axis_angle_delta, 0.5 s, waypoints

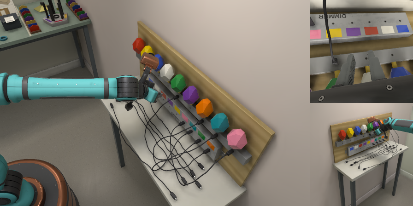R 827 116 1032, 58 48 -66, -64 77 -1, 25. Camera 682 -624 1761, 13 68 -72, 98 -18 0

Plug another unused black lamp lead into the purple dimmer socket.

position: -4.9 10.5 -4.6; rotation: 0.04 -0.01 1.00 24.9
